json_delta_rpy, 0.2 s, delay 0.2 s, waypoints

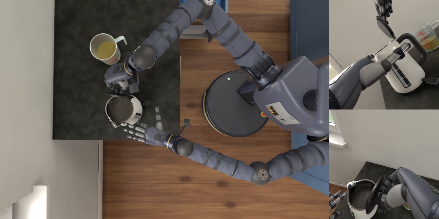R 537 -539 286, 34 27 -90, 63 -78 1, 0, tips 18 34 123, 17 53 123, 7 44 67, -10 41 60, -21 41 54. L 583 -378 116, 26 -57 -78, -33 71 -62, 44, tips 113 -54 58, 21 -74 125, 5 -152 103, -18 -145 97, -39 -126 81. Camera 476 -344 1181, -1 -2 -100, -71 70 0

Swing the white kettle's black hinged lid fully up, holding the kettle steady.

{"right": {"position": {"x": -0.9, "y": -1.7, "z": -2.9}, "rotation": {"roll": 0.2, "pitch": 0.8, "yaw": -0.1}, "grip": 0.19, "thumb": {"thumb_x": -3.1, "thumb_y": -14.4, "thumb_z": 1.2}, "index": {"index_x": -2.2, "index_y": 20.0, "index_z": 1.5}, "middle": {"middle_x": -1.0, "middle_y": 0.0, "middle_z": 6.1}, "ring": {"ring_x": 0.0, "ring_y": 1.0, "ring_z": 3.5}, "little": {"little_x": 1.1, "little_y": -1.0, "little_z": 3.2}}, "left": {"position": {"x": -1.4, "y": -1.4, "z": 0.4}, "rotation": {"roll": 0.2, "pitch": 0.0, "yaw": -0.1}, "thumb": {"thumb_x": -0.8, "thumb_y": -1.0, "thumb_z": -1.0}, "index": {"index_x": 0.0, "index_y": 0.2, "index_z": 0.0}, "middle": {"middle_x": -3.6, "middle_y": -1.8, "middle_z": -1.9}, "ring": {"ring_x": -0.4, "ring_y": 0.0, "ring_z": 0.4}, "little": {"little_x": -0.1, "little_y": -0.1, "little_z": 0.0}}}
